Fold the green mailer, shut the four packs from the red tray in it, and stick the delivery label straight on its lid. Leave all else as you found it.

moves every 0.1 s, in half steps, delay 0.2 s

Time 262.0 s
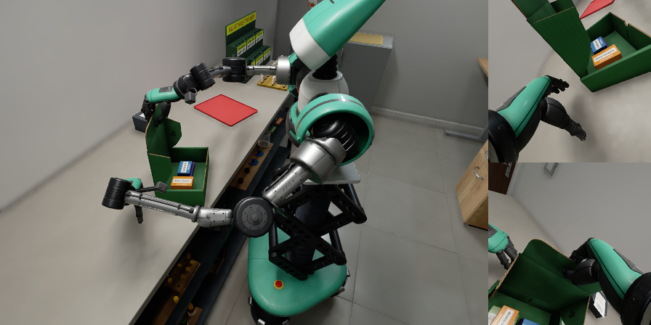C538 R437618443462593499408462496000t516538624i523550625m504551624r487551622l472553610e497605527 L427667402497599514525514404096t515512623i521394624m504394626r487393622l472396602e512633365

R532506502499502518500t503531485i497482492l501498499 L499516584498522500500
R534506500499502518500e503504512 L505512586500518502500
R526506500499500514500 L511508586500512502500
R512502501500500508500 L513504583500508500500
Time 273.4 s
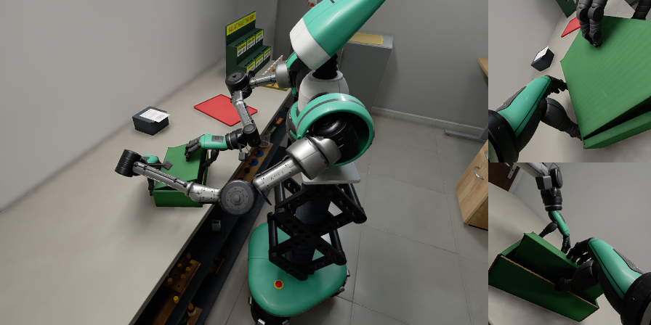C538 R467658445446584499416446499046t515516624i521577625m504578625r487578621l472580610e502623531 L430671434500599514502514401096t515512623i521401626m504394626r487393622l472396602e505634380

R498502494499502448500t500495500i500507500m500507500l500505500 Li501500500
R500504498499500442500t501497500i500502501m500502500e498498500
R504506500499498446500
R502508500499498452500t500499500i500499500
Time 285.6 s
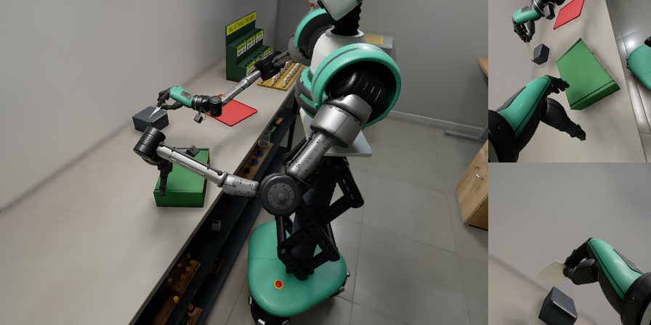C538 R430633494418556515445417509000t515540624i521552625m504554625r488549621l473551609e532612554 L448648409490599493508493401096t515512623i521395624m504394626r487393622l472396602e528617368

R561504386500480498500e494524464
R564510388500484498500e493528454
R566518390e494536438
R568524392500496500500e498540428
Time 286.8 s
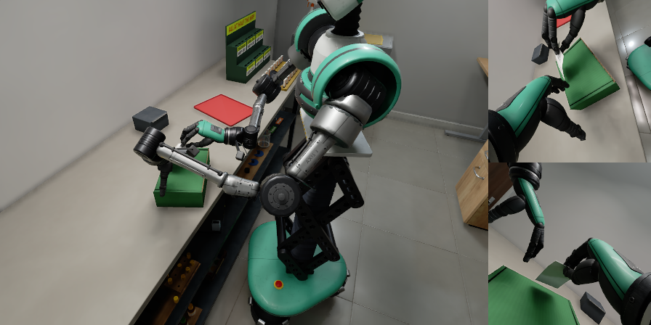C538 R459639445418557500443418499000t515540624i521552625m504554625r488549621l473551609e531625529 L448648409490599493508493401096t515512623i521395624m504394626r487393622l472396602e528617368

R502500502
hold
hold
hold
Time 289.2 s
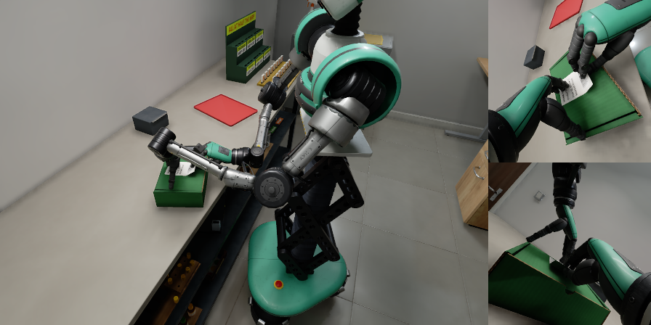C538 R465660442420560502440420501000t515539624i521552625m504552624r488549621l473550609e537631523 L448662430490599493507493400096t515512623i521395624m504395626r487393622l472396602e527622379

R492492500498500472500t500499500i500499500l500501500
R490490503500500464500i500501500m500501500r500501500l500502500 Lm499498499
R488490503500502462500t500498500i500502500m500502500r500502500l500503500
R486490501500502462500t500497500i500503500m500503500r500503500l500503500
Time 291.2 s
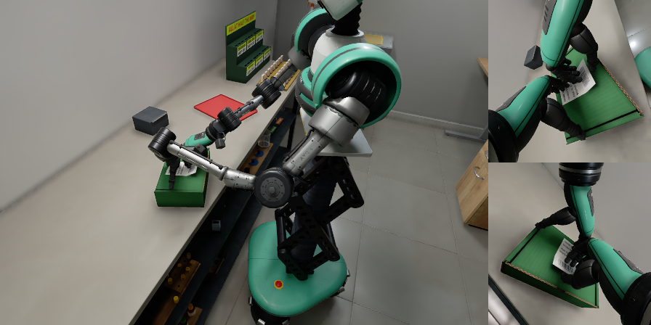C538 R466659442490599500401490502021t515529625i521565626m504564625r488565622l473567609e531627520 L448662430490599493507494400096t515512623i522394624m503393626r487393622l472396602e527622378

Lm501502500
R500500502
hold
R502496500t500498500i500502500m500502500r500502500l500502500e494496506
R510476503500498500500t500492500i500508500m500508500r500508500l500508500
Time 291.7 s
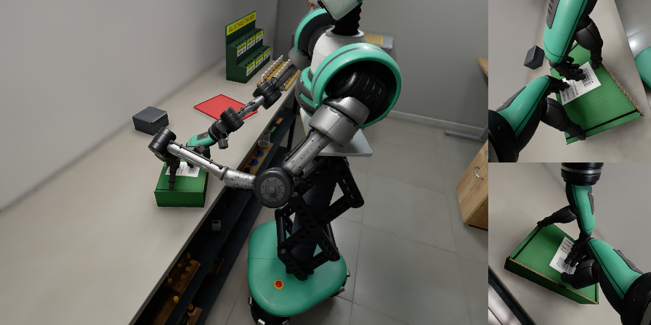C538 R467659442490599500401490502020t515529625i521564626m504564625r488565622l473567609e531627520 L448662430490599493507494400096t515512623i521395625m503393625r487393622l472396602e527622378

R519456515500496500500t500487500i500513500m500513500r500513500l500512500
R523460555500484498500t500483500i500517500m500515500r500511500l500515500 Lm501502501
R520478601500474498500t500487500i500513500m500513500r500511500l501509500
R518490629500468498500r500508499l500505500e543472648 Lm501502501
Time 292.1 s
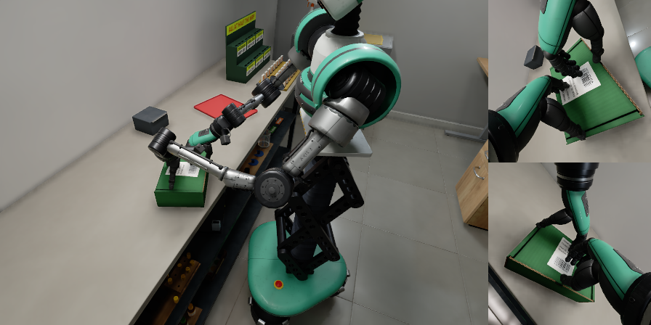C538 R470653444489599500401489499039t515520625i521574626m504574625r488575622l473577610e531626526 L448662430490599493507494400096t515512623i521395625m504393625r487393622l472396602e527622378

R514492635500468498500l500504500e551454649 L500500502
R510492636500472498500e558438639 L504490502498502500500
R506492632502478498500r500501500e563428625 L512480501
R503490620502484498500 L536474500500502500500
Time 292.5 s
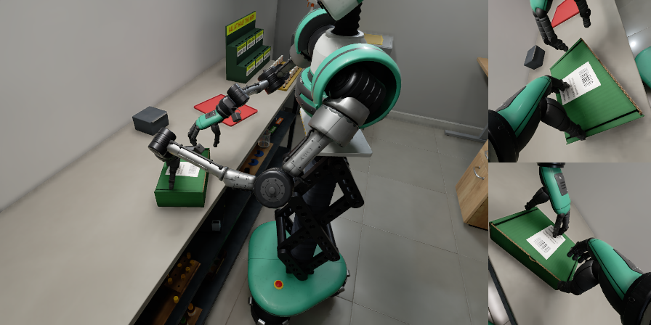C538 R473651470490600498403490478059t515510625i521584626m504584625r488584621l473586610e542618556 L448662431490599493507493400096t515512623i521395625m504394626r487393622l472396602e527622378

R502492602500488498500 L558480499m500499500
R502494562 L554500499m499499499
R501496524500498500500 L532518500
L512528499
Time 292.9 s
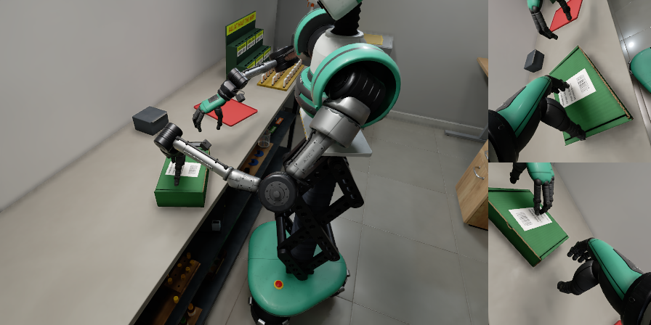C538 R474650494492600497406491467060t515510625i521584626m504584625r488585621l473587610e552604573 L457658431490599492506493400096t515512623i521395625m505395626r487393622l472396602e533624374

L502524500
L500516500
L500502500
L500490500m500499501
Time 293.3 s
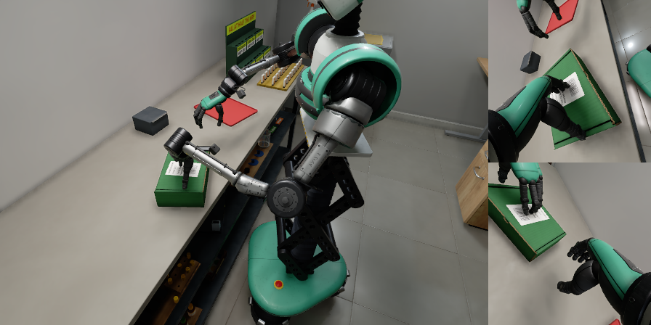C538 R474650495492600497406491467060t515510625i521584626m504584625r488585621l473587610e552604573 L459663431490599493506493400096t515512623i521395625m504395625r487393622l472396602e535625373

L504476500
L522470501e512504493
L542478500
L542500500
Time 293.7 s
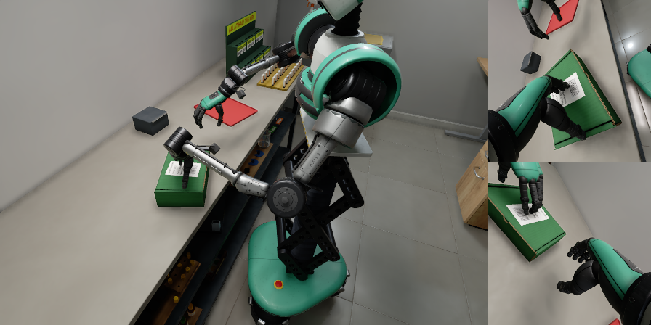C538 R474650495492600497406491467060t515510625i521584626m504584625r488585621l473587610e552604573 L460660431490599493506493400096t515512623i521395625m504393626r487393622l472396602e536625373

L528520498
L512528499
L504524500
L500514500
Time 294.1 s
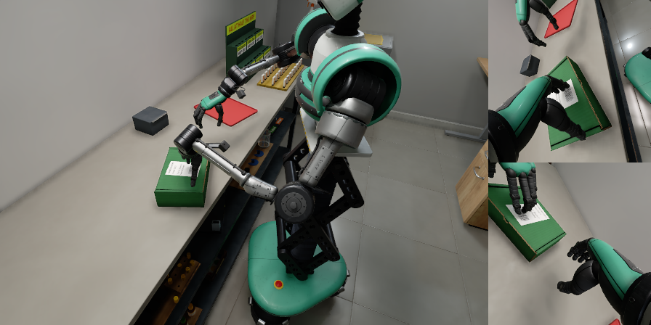C538 R474649495492600497406491467060t515510625i521584626m504584625r488585621l473587610e552604573 L467661430490599492506493400096t515512623i521395625m504394626r487393622l472396602e541627370

hold
L500504500
hold
hold
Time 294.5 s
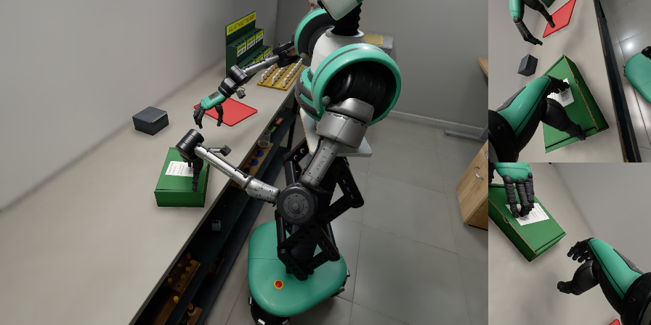C538 R474650495492600497406491467060t515510625i521584626m504584625r488585621l473587610e552604573 L467663430490599493506493400096t515512623i521395625m504394626r487393622l472396602e541627370

L498468496m500499500
L495436486500498498500
R500500500 L483434447502496496500
L473460407506492492500
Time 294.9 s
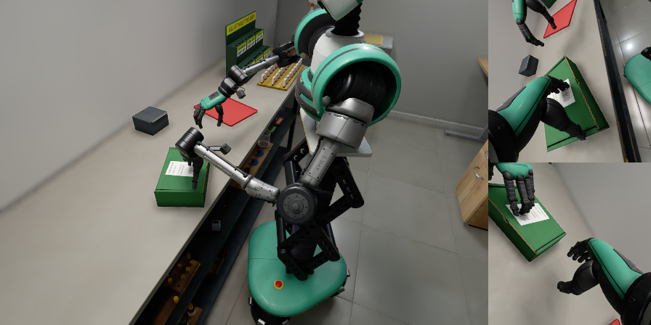C538 R474650495492600497406491467060t515510625i521584626m504584625r488585621l473587610e552604573 L467656429490599493507494400096t515512623i521395625m504393626r487393622l472396602e540626369

L465474382507490490500
L463480376507490490500m500501500
L465482386506490492500
L470486406506490492500
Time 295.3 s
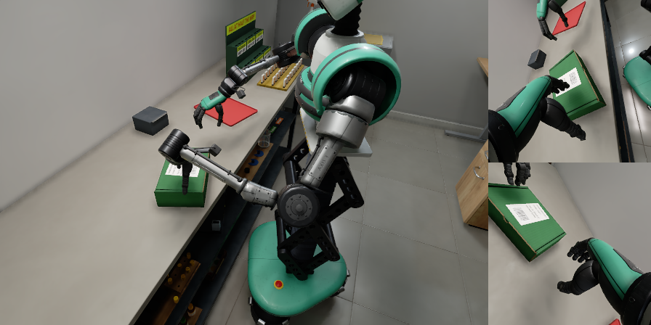C538 R474650495492600497406491467060t515510625i521584626m504584625r488585621l473587610e552604573 L461650408497600497512498401096t515512623i521395625m504393626r487393622l472396602e539620362

L483492445
L495496480
hold
hold
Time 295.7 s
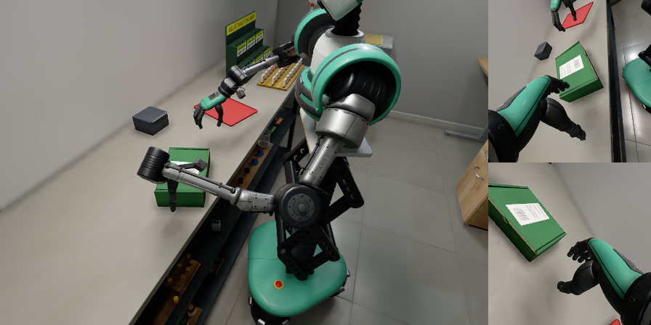C538 R474650495492600497406491467060t515510625i521584626m504584625r488585621l473587610e552604573 L457648395500600500517500401096t515512623i521395625m504394626r487393622l472396602e537617359

L500500500
hold
hold
hold
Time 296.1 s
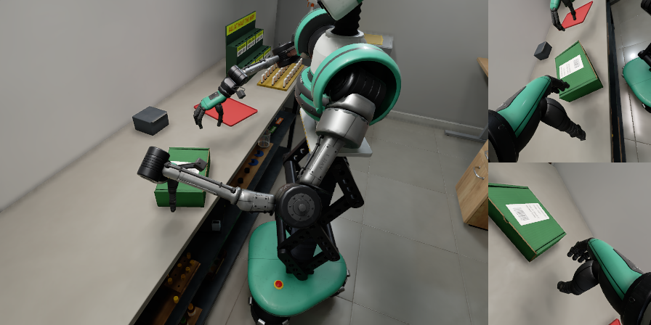C538 R474650495492600497406491467060t515510625i521584626m504584625r488585621l473587610e552604573 L457648395500600500517500401096t515512623i521395625m504394626r487393622l472396602e537617359

hold
hold
hold
hold
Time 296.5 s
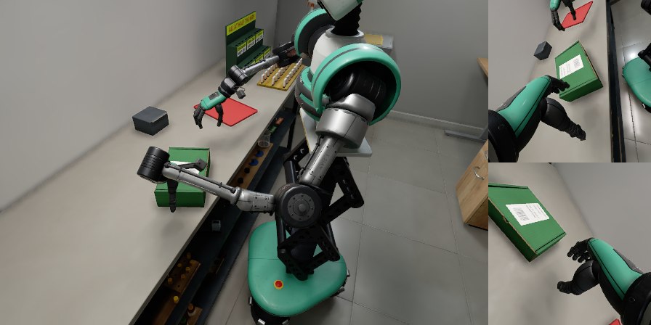C538 R474650495492600497406491467060t515510625i521584626m504584625r488585621l473587610e552604573 L457648395500600500517500401096t515512623i521395625m504394626r487393622l472396602e537617359

hold
hold
hold
hold
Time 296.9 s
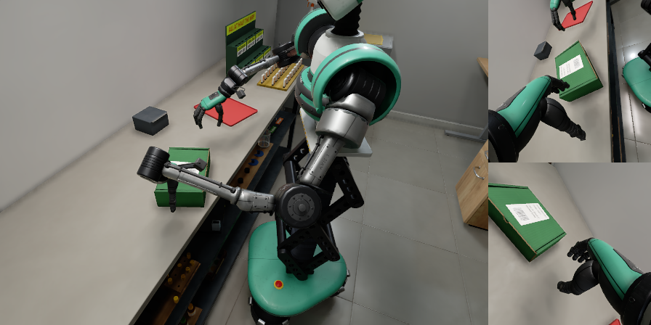C538 R474650495492600497406491467060t515510625i521584626m504584625r488585621l473587610e552604573 L457648395500600500517500401096t515512623i521395625m504394626r487393622l472396602e537617359

done
